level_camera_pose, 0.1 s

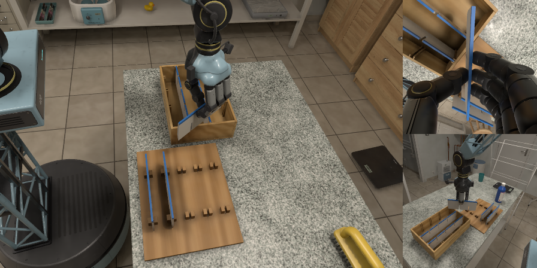R 55 568 553, 5 100 -6, 73 -8 -68, 0, tips 0 -12 175, 30 9 178, 0 9 177, -30 9 178. Camera 1610, 6 79 62, 100 -8 0
R514642388505600494573492432000t500500500i500500500m500500500r500500500

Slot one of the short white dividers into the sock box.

R513643401503600492551492415000t500521489i500489495m500491496r500489495
